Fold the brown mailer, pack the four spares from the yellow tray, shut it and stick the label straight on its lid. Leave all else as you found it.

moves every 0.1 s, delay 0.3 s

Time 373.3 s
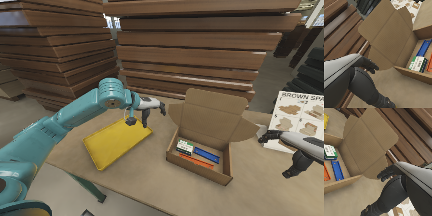C536 R591581301505598519494481598088t515496625i521598625m504599625e633542208 L493581342511598516425519436088t515505624i521401626m504402625e407574310 E524537

hold
hold
hold
Re500508501
Re500516501
Re499519503
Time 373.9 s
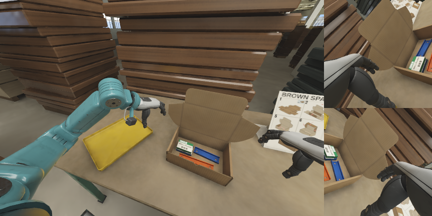C536 R591581301505598519494481598088t515496625i521598625m504599625e633542208 L493581342510598516425519436088t515505624i521401626m504402625e411580309 E524537

Re499518502
Re498519503
Re498521502
Re497522504
Re496523505
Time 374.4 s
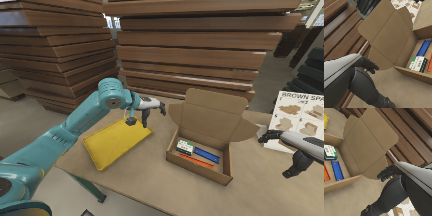C536 R591581301505598519494481598088t515496625i521598625m504599625e633551209 L493581342510598516425519436088t515505624i521401626m504402625e411580309 E524537

Re494525506
Re493527507
R500500500e491529509
Re488531510
Re485532512
